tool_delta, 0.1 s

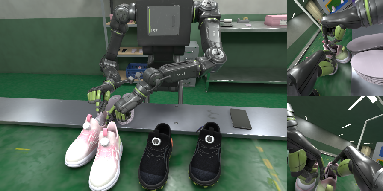R -187 397 641, -5 60 -80, -37 -75 -54, 0, tips 15 37 124, 17 55 126, 6 45 63, -11 43 56, -22 42 51. L -99 459 645, -13 99 -4, 91 13 40, 0, tips 33 -78 95, 30 -110 121, 5 -40 64, -10 -38 59, -22 -38 54. Camera 513, -1 46 89, 100 3 0

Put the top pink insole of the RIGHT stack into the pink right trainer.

R504503490503500501509t500493500i498509499m500500505r500499504l501497504 L499504507496499500500t501499500i497512504m500499500r500500500l500500500
